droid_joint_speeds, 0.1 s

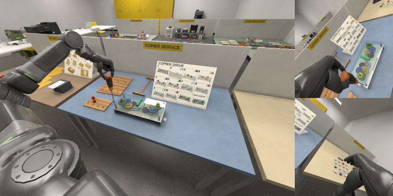R joints -30 63 46 131 58 -53 22, 405 -411 223, 42 2 -91, 91 5 42, 96, tips 15 -12 123, 21 106 124, 4 106 125, -13 107 122, -28 104 102. L joints 81 96 -57 89 104 -76 -20, 382 560 297, 0 0 -100, -97 25 0, 12, tips 14 -26 124, 16 -61 126, 7 -45 62, -11 -43 56, -22 -42 51. Torso joints 290. Base. Head 37 38. Camera 79 53 590, 60 47 -64, 60 -80 -2

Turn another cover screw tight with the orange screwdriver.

[0.00, 0.00, 0.00, 0.00, 0.00, 0.00, 0.00, 0.00, 0.000, 0.000, 0.000, 0.000, 0.000, 0.000, 0.000, 0.000, 0.000, 0.000, 0.000, 0.000, 0.000, 0.000, 0.000, 0.02, -0.04, 0.12, 0.07, -0.28, -0.03, 0.51, 1.00, 0.000, 0.000, 0.000, 0.000, 0.000, 0.000, 0.000, 0.000, 0.000, 0.000, 0.000, 0.000, 0.000, 0.000, 0.000, 0.000, 0.000, 0.000, 0.00, 0.00, 0.00]
